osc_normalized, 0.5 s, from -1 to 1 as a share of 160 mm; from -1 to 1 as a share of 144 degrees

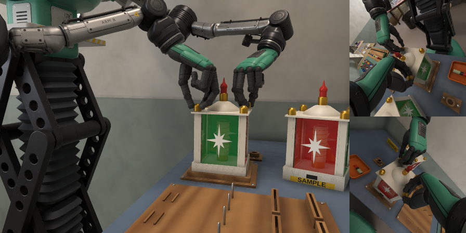R 370 26 976, -1 2 -100, 97 23 -1, 10, tips 15 34 124, 24 58 125, 6 59 125, -10 41 58, -22 41 53. L 475 131 974, 1 0 -100, 62 78 1, 10, tips 15 -35 124, 23 -60 125, 5 -59 125, -10 -41 58, -21 -41 53. Base. Camera 523 -604 1028, -31 94 -13, 95 31 0

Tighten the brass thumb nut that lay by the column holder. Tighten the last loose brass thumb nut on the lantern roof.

[0.003, 0.001, 0.002, 0.000, -0.001, -0.019, 1.00, 0.001, -0.028, 0.012, 0.001, 0.010, 0.002, 0.001, 0.017, 0.010, -0.002, 0.010, -0.015, -0.002, 0.005, -0.009, 0.000, 0.000, 0.000, 0.001, 0.001, -0.018, 1.00, -0.003, -0.006, -0.004, 0.000, 0.000, 0.000, 0.000, 0.000, 0.000, -0.003, -0.005, -0.006, -0.002, -0.005, -0.012, 0.000, 0.000, 0.000]
